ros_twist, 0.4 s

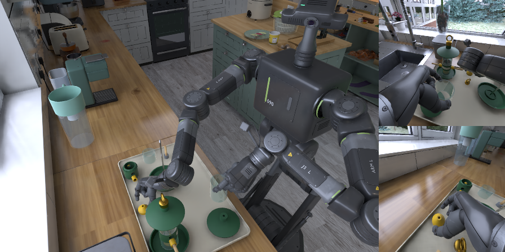R 644 -29 45, 44 11 -89, 24 -97 0, 33, tips 15 13 125, 15 79 125, 6 44 75, -10 40 66, -22 39 60. L 413 122 177, 29 -53 -80, -87 -48 0, 35, tips 15 -13 124, 15 -81 125, 7 -45 63, -10 -43 56, -22 -42 51. Base. Camera 757 575 860, -36 -69 -62, -87 49 -3

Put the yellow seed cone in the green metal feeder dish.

right_twist: {linear: {x: 0.000, y: 0.002, z: -0.050}, angular: {x: 0.00, y: 0.00, z: 0.00}}
right_gripper: {position: 0.024}
right_thumb: {thumb_x: 0.000, thumb_y: 0.010, thumb_z: 0.000}
right_index: {index_x: 0.000, index_y: -0.013, index_z: 0.000}
right_middle: {middle_x: 0.000, middle_y: 0.000, middle_z: 0.000}
right_ring: {ring_x: 0.000, ring_y: 0.000, ring_z: 0.000}
right_little: {little_x: 0.002, little_y: 0.001, little_z: -0.001}
left_twist: {linear: {x: 0.000, y: 0.000, z: 0.000}, angular: {x: 0.00, y: 0.00, z: 0.00}}
left_gripper: {position: 0.020}
left_thumb: {thumb_x: 0.000, thumb_y: 0.000, thumb_z: 0.000}
left_index: {index_x: 0.000, index_y: 0.000, index_z: 0.000}
left_middle: {middle_x: 0.000, middle_y: 0.000, middle_z: 0.000}
left_ring: {ring_x: 0.000, ring_y: 0.000, ring_z: 0.000}
left_little: {little_x: 0.000, little_y: 0.000, little_z: 0.000}
cmd_vel: {linear: {x: 0.000, y: 0.000}, angular: {z: 0.000}}
